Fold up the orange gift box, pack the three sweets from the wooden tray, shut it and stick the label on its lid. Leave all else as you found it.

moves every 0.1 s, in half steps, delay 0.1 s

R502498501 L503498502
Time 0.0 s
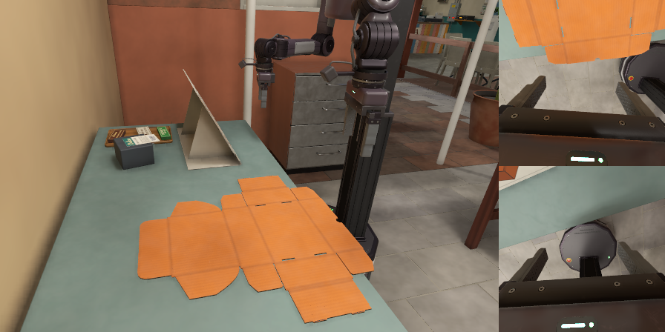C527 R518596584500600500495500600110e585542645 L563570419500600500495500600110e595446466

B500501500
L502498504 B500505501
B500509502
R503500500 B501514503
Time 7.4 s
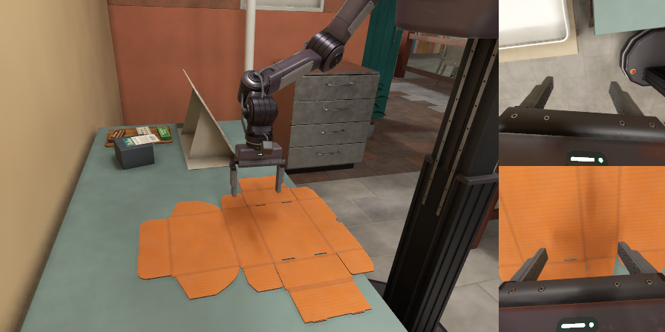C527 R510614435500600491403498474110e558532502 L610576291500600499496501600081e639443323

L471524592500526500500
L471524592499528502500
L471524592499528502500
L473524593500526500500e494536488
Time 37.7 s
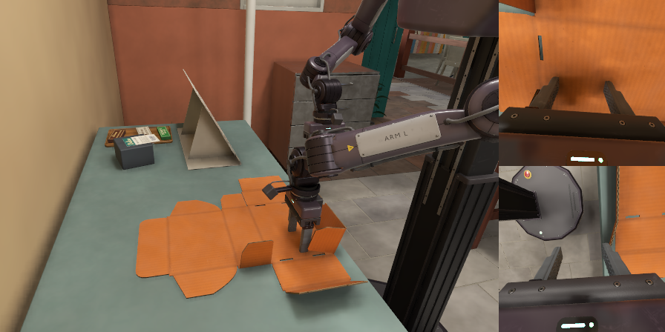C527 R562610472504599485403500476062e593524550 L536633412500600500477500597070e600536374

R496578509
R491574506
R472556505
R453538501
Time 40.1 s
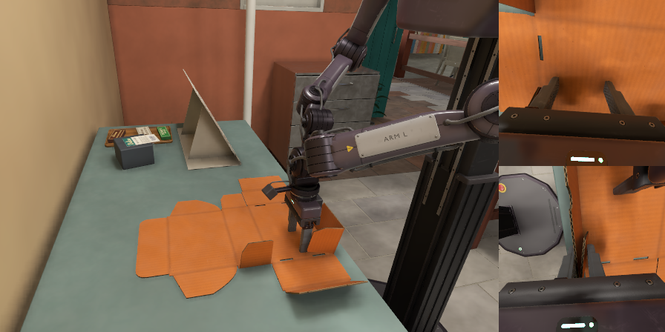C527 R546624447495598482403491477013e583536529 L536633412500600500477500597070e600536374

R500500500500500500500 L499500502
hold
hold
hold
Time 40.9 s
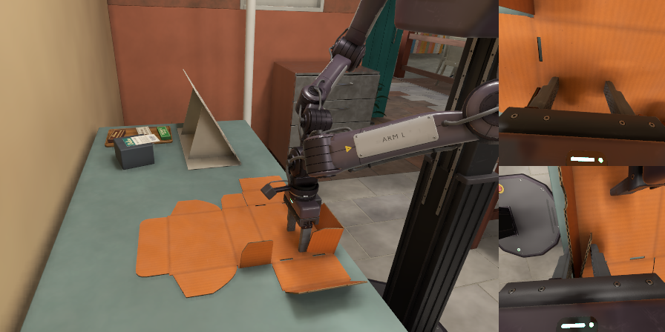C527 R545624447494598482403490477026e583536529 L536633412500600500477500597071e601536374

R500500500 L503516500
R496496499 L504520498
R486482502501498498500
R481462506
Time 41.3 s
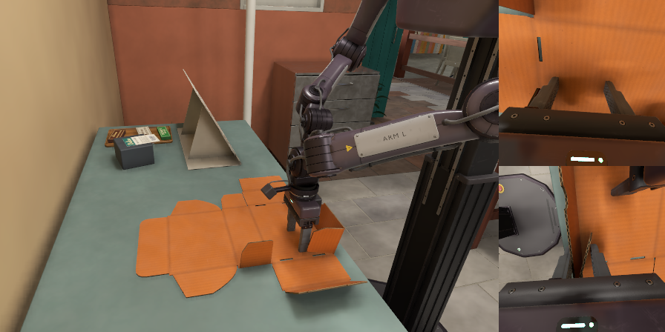C527 R545624447494598482403490477026e583536529 L536633412500600500477500597071e600536375

R486436510 L504520498
R496430512
R501458508
R500488503
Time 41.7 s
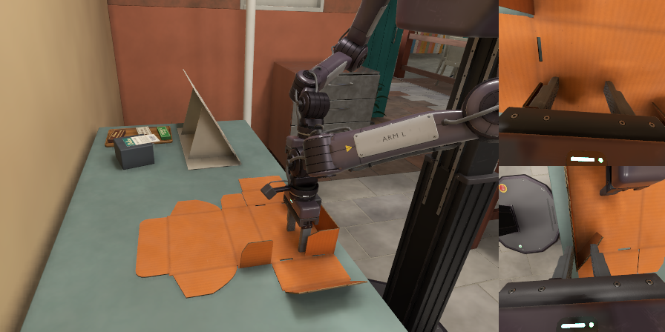C527 R542612449495598482403491476026e585536529 L535633412500600500476500597071e600536375

hold
hold
hold
hold
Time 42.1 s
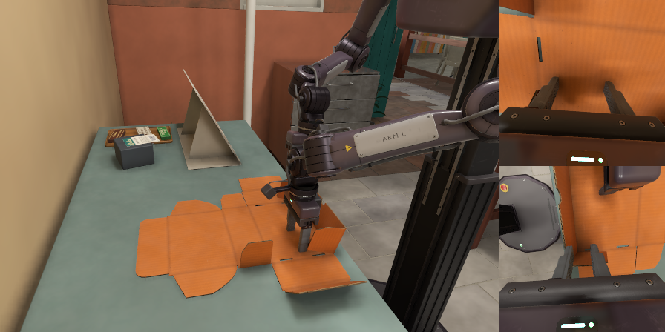C527 R542610449495598482403491476026e585536529 L535633412500600500476500597071e600536375

R500502497
hold
hold
R491498513502516497540
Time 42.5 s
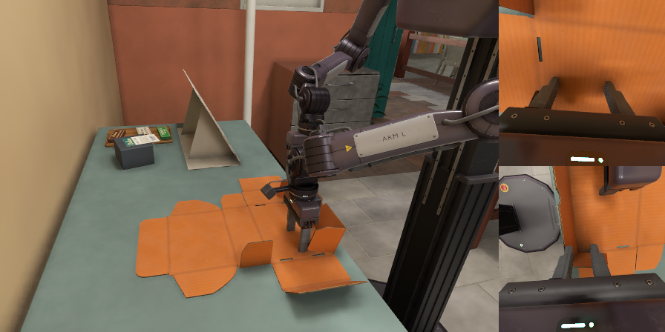C527 R542610449495598482403491476026e585537529 L535633412500600500476500597071e600536375

R482498529502530494540
R481500533503534492540
R478500534505536493540
R478498534505536493540
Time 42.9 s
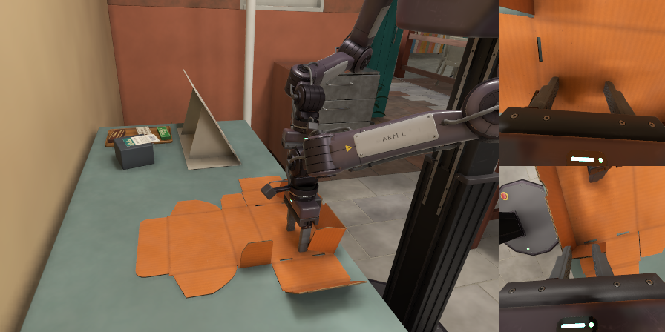C527 R539610454496599485400495494039e588537528 L535633412500600500476500597071e600536375

R480498532503534492527
R478500534502534494500
R480500532503536495500
R480500532505536493500
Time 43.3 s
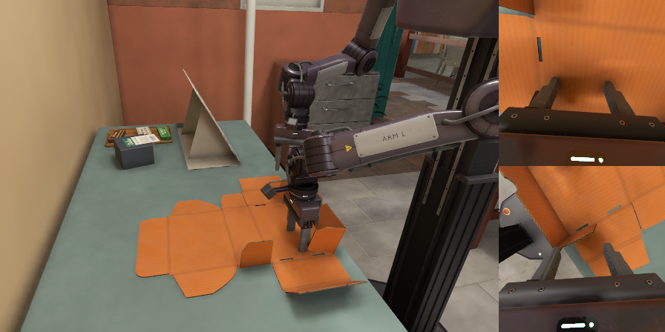C527 R535610461497599488402500522074e591539525 L535633412500600500476500597071e600536375

R478502531505534493500
R478506531503534495500
R478506531502536494500
R479510529502536494500
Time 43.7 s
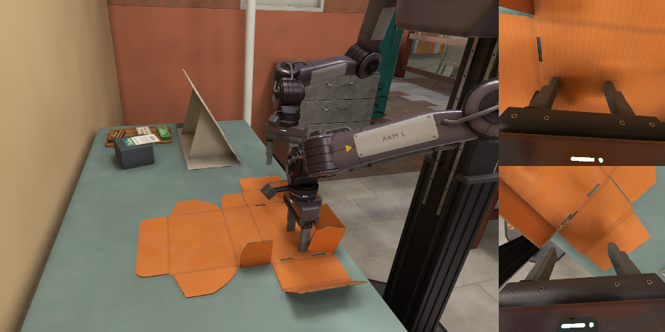C527 R530610469499600491412503547080e593540522 L535633412500600500476500597071e600536375

R479512527503534495500
R479516527503534495500
R477520525502536497500
R478524524502536497500
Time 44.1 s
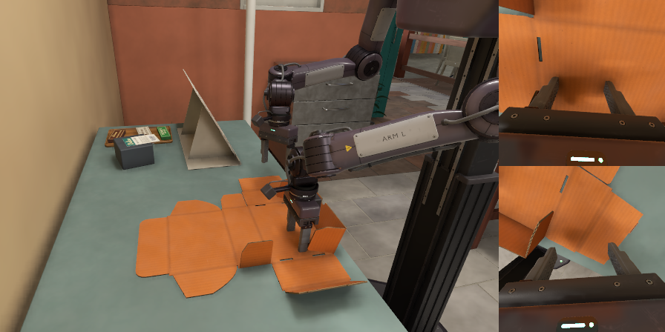C527 R525613475501600493429506570080e592541518 L535633412500600500476500597071e600536375

R479528522502536497500
R478534521501536498500
R478536521501536498500
R478538521501534498500
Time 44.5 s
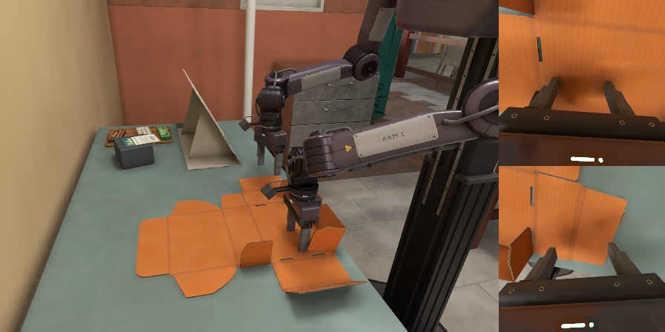C527 R520620480502600494451507587080e590541518 L535633412500600500476500597071e600536375

R480540518501532498500
R486548510502524501500
R493552500502514501500
R499532494500506500500 L504520501
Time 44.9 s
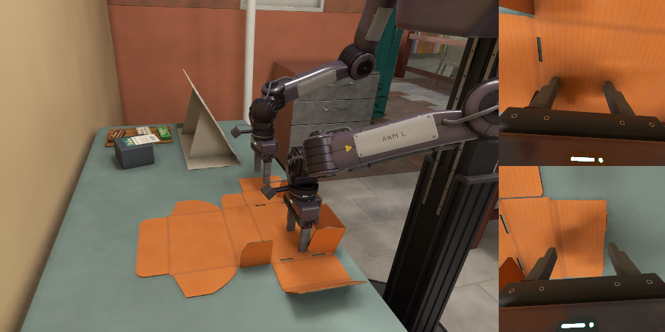C527 R516630484502600494473506596080e587540518 L535633412500600500476500597071e600536375

R501508488
R504506483 L503520502
R505506479 L504520505
hold
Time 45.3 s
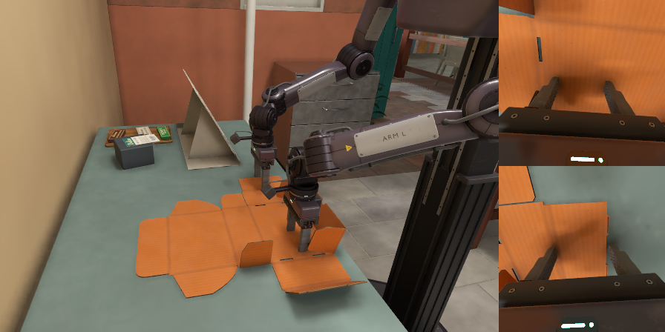C527 R515633483501600496477505597081e585540518 L535633412500600500476500597071e600536375

R506502485
R506494485
R506482485
R506470482
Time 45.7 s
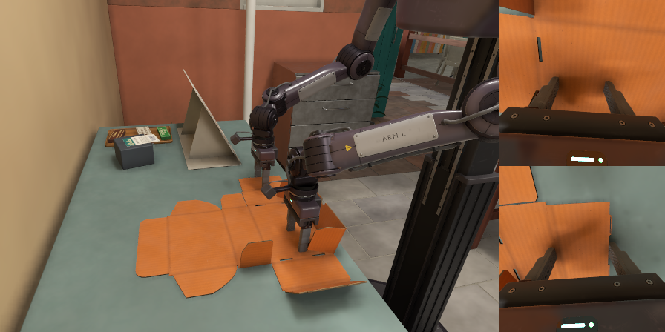C527 R516633483501600496477504597082e586540518 L535633412500600500476500597071e600536375

R506466477
R507464473
R509464470
R511466464
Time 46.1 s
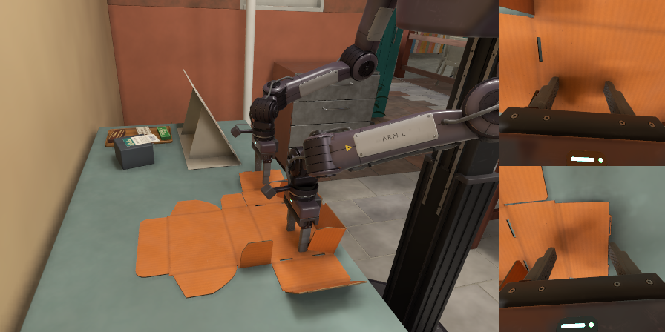C527 R516626481501600496477504597082e588541516 L535633412500600500476500597071e600536375

R512470459496498499486 L503520502
R513478455 L504520501
R513488455496498499471 L506520499
R515498452
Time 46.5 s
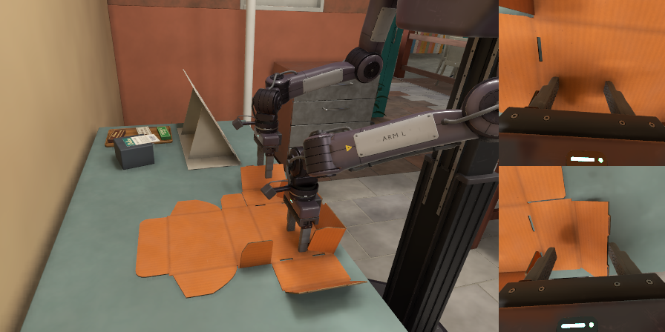C527 R517618476501600496477504597081e591542512 L535633412500600500476500597071e600536375

R515510444492498497464
R511516454
R510510458
R507506476
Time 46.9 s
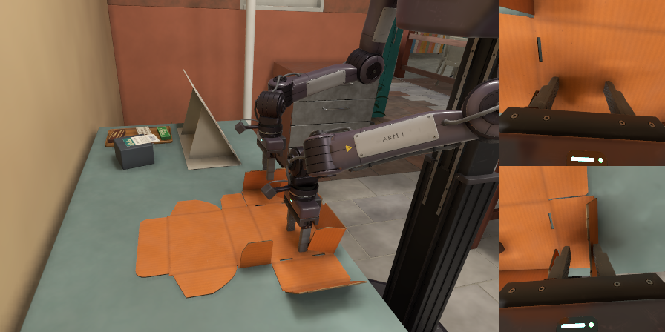C527 R520619466502600495477505597035e591542510 L535633412500600500476500597071e600536375

R503502492
R501500498
R501500498
R499494502
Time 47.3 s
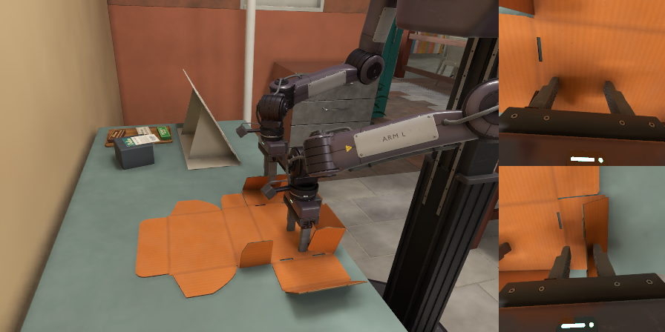C527 R521619463502600494476506597035e591542509 L535633412500600500476500597071e600536375

R484470523
R467448540500500500540
R445462515500500500540
R430488474500500500540
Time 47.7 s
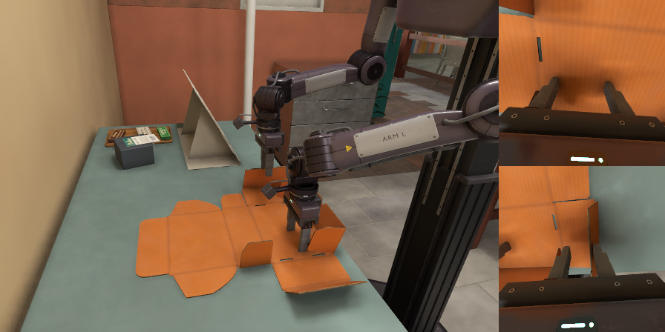C527 R517613468502600494476506597035e592542506 L535633412500600500476500597071e600536375

R423500457500500500540
R427506458500500500540
R441528463500500500531
R458552473
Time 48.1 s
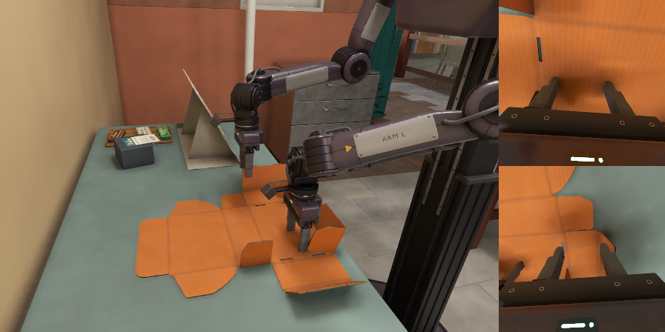C527 R501612460502600494476507597063e575539500 L535633412500600500476500597071e600536375

R478568487
R492576494
R500570497
R502552494
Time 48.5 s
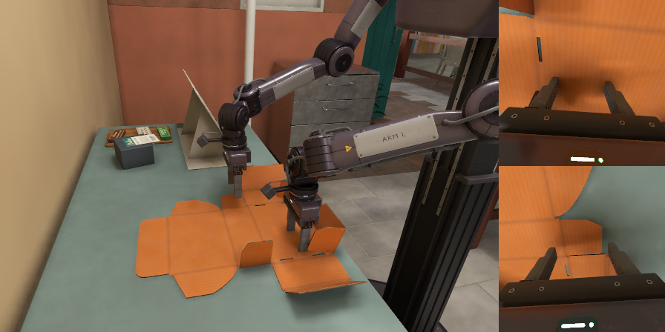C527 R495627456503600494476506597080e563534498 L535633412500600500476500597071e600536375

R505528489500500503500
R507508483
R506506485
R505504489
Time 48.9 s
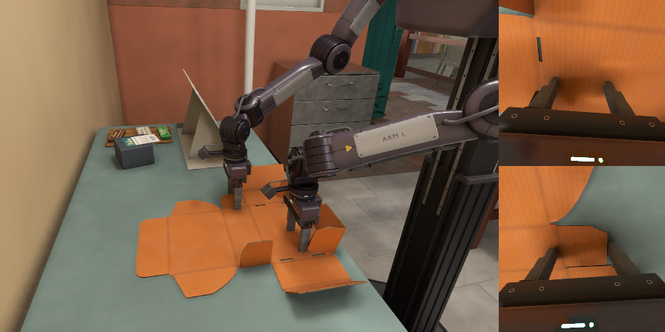C527 R495633455501600495477505597081e560533495 L535633412500600500476500597071e600536375

R506494487
R506484487
R506474485
R508468481
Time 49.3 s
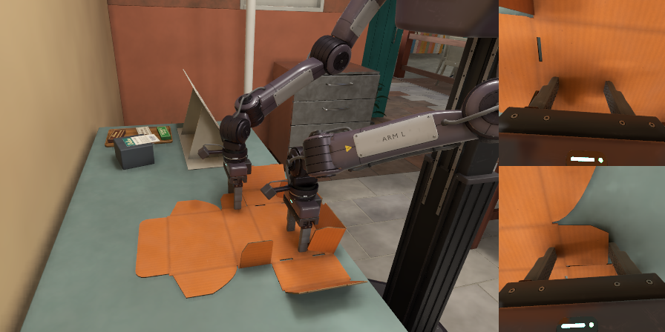C527 R495632454501600496477504597081e561533496 L535633412500600500476500597071e600536375

R509466477
R510468473
R512470467
R512472462494498498485
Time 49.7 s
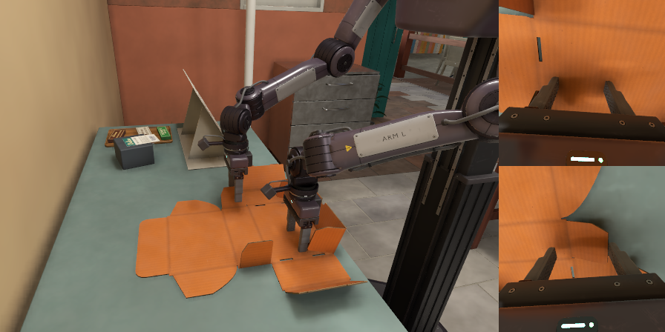C527 R496624452501600496477504597081e564535497 L535633412500600500476500597071e600536375

R512478459492498497500
R512488459490500497468
R514500456487498498500
R515516452485498497468
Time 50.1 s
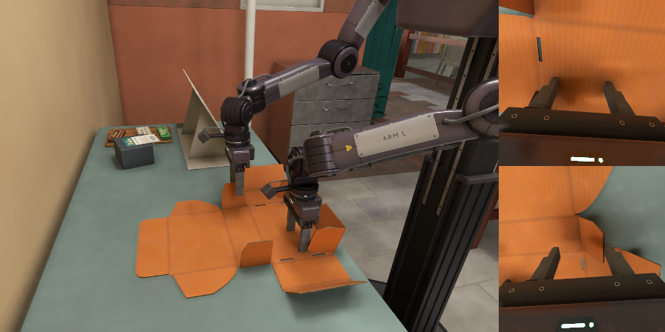C527 R497617447501600495477505597062e566536495 L535633412499600500476500597071e600536375

R515532454485498494500
R512542462485498494500 L506520499
R510550473488500496500
R509556477490502497500
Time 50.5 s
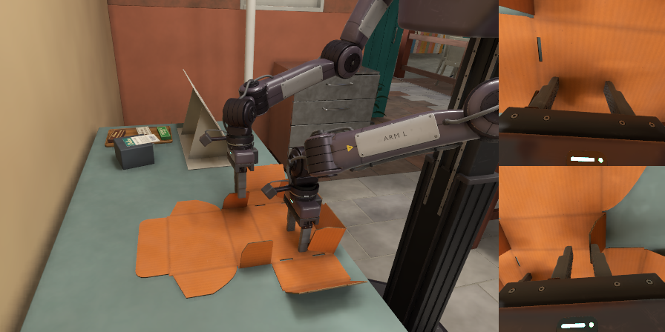C527 R500617435503599486475514596028e566535490 L535633412499600500476500597071e600536375

R506548465
R509552470
R508536481
R502506497
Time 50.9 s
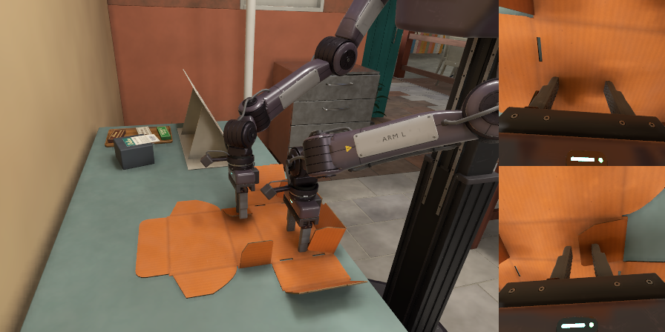C527 R501630430505598482477519595030e561531485 L535633412500600500476500597071e600536375

R498470516
R492434536498500499500e530526544
R490418549
R487422550500500500510
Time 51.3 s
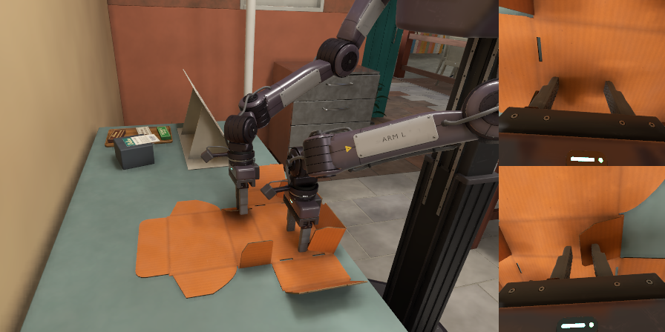C527 R501623433504598482477519595030e565534489 L535633412500600500476500597071e600536375

R481450543512500501500
R474482536524500505500
R471506531525500506500
R476518527521500505500
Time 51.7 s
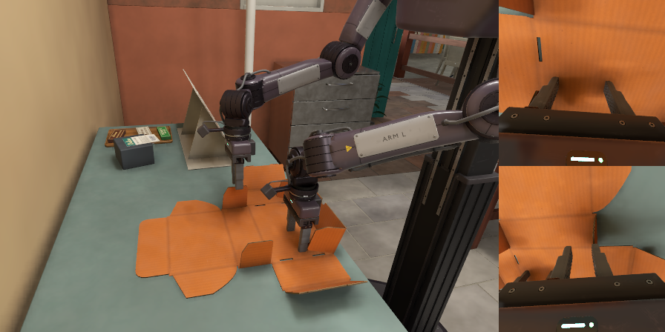C527 R497612442502599490476510597034e566536493 L535633412500600500476500597071e600536375

R487512518512500504500
hold
R500500500500500500500
hold
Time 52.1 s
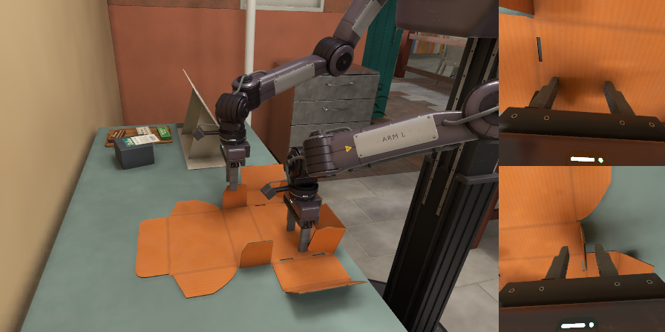C527 R493615446500600500476500597040e562534494 L535633412500600500476500597071e600536375

hold
hold
R500520500
R500540500
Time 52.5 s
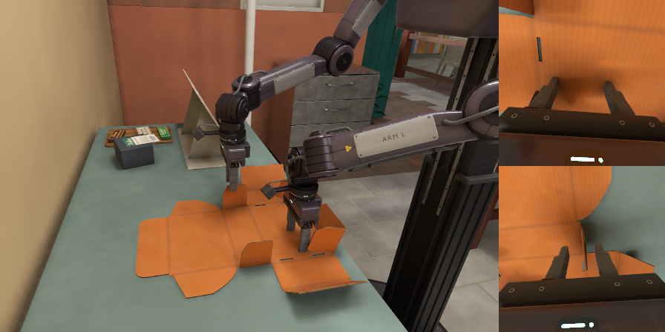C527 R493615446500600500476500597040e562534494 L535633412500600500476500597071e600536375

R500546500
R500542497
R500526500
hold
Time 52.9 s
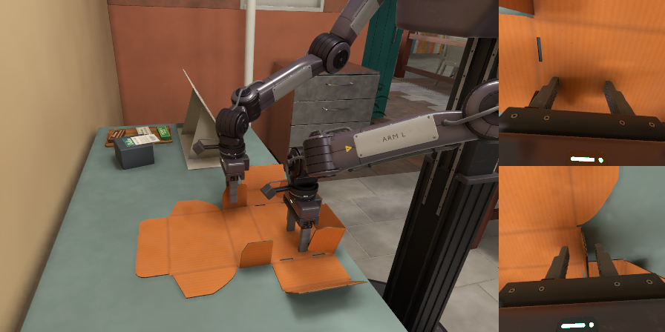C527 R493625446500600500476500597040e559531492 L535633412500600500476500597071e600536375

hold
R502500501500500500497
hold
hold
hold
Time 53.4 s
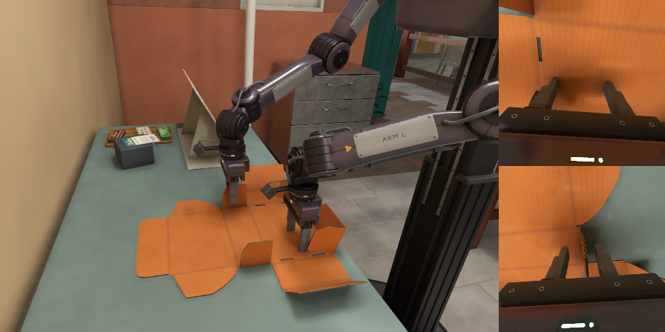C527 R493625446500600500476500597040e558531491 L535633412500600500476500597071e600536375

hold
R500500500500500500497
hold
R500500500500500500497
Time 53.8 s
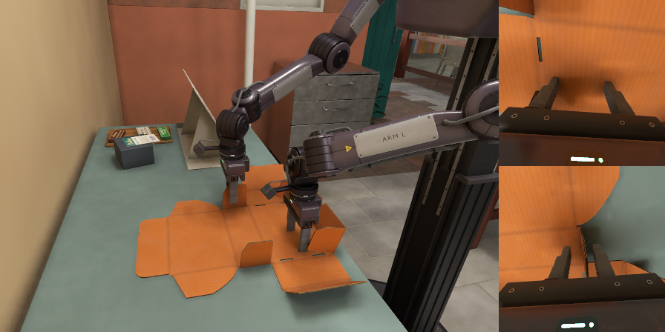C527 R493625446500600500476500597034e558531491 L535633412500600500476500597071e600536375

hold
R500500500500500500497
hold
R500500500500500500497
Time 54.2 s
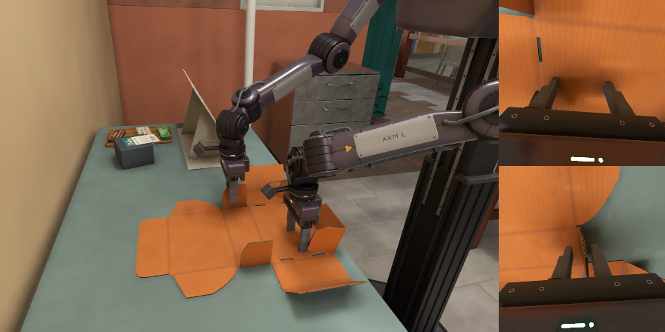C527 R493625446500600500476500597028e558531491 L535633412500600500476500597071e600536375

hold
R500500500500500500497
hold
R500500500500500500497
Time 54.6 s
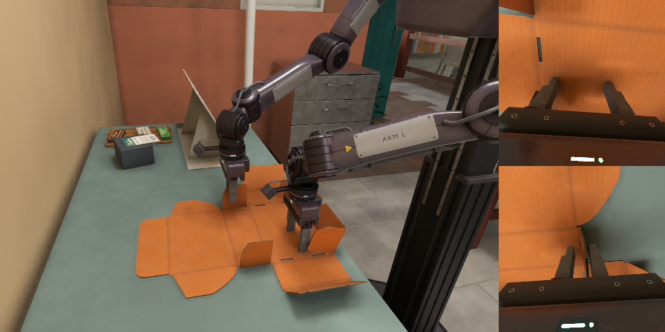C527 R493625446500600500476500597022e558531491 L535633412500600500476500597071e600536375

hold
R500500500500500500497
hold
R500500500500500500497
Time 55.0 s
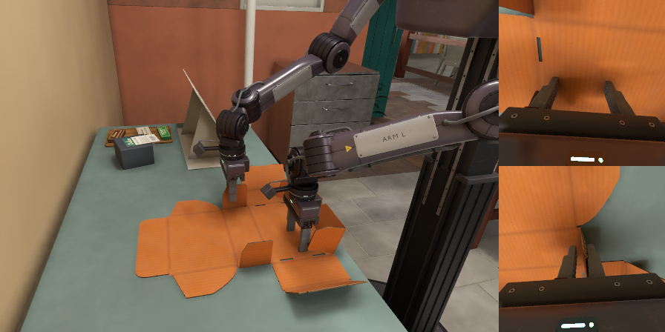C527 R493625446500600500476500597016e558531491 L535633412500600500476500597071e600536375

hold
R502500501500500500497
hold
R499500502500500500497
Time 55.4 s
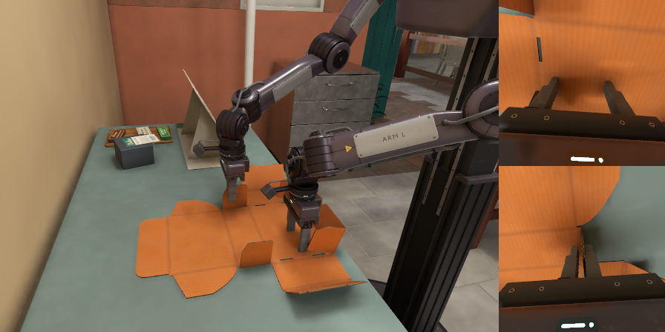C527 R493625446500600500476500597010e558531491 L535633412500600500476500597071e600536375

hold
R500500500500500500497
R503498500
R512490501
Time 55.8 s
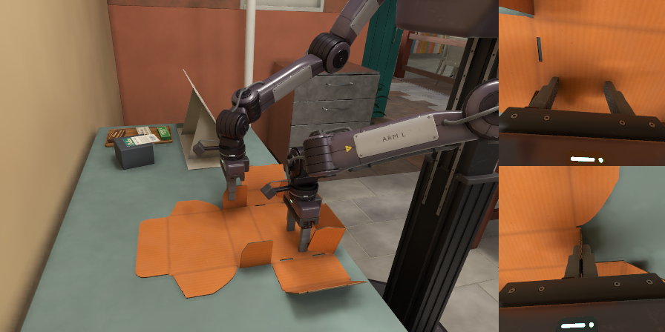C527 R493625446500600500476500597003e558531491 L535633412500600500476500597071e600536375

R525482503499500502507
R534476504
R539476503500498497500
R542480500498496496507
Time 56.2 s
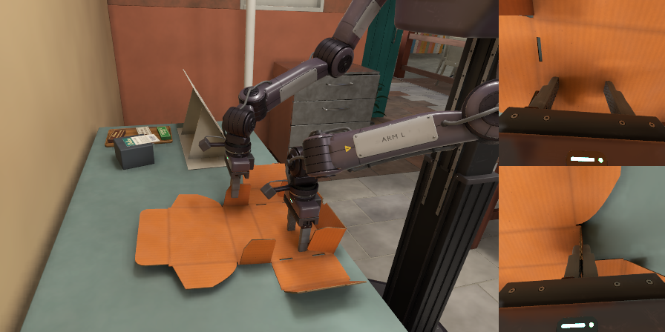C527 R496623447495600500478499597003e565535497 L536633413500600500478500598071e601536374

R544484500499494494500
R542490500498496499500
R542498500
R543504501498498499500
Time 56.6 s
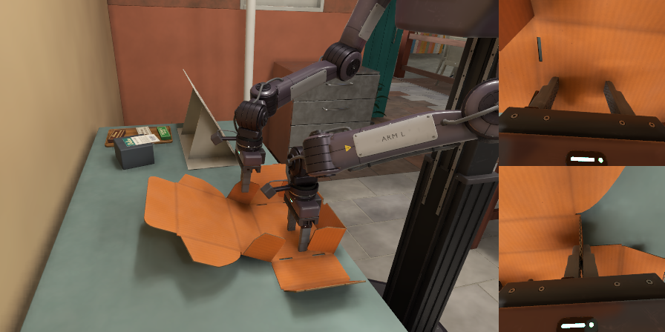C527 R503620449494600500477499597004e572538502 L536633413500600500478500598071e600536375

R545508503498498499500
R545514503498496499500
R543520501498496499500
R542524503
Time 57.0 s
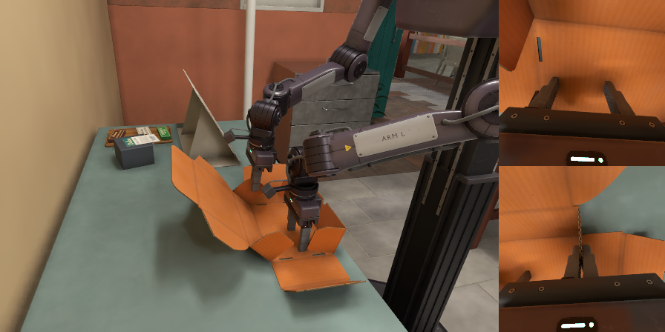C527 R510620451491600499477499597004e578540507 L536633413500600500478500598071e600536375

R539530503498496499500
R538534502
R533534502498498499500
R522526501500498497507
